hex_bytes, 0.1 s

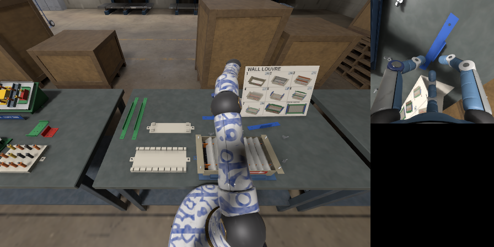R 229 580 650, 0 100 0, 1 0 100, 32, tips 0 -24 147, 21 12 147, -21 12 147. Base. Head 0 49. Camera 1546, 0 75 66, 100 0 0

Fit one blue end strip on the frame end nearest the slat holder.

800800800800800800C57800800800800800800800800800800800800800800
